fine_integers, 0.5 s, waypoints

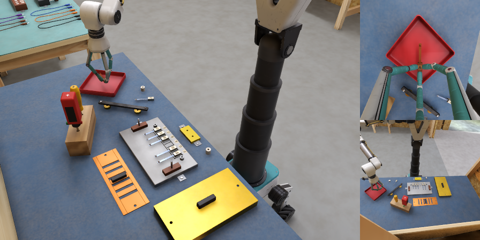R 466 -483 55, 1 -1 -100, -81 59 -1, 13, tips 0 -13 199, 11 6 199, -11 5 199. Base. Camera 884 592 808, -45 -59 -67, -79 61 0
46642,-48283,5486,-14265,27987,-209,1276,0,-1307,19890,1125,637,19907,-1110,538,19924,0,0,0

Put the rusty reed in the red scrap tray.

46608,-48250,3318,-14279,27980,-217,0,0,-748,19717,422,-11,19606,-753,273,19800,5,-20,1
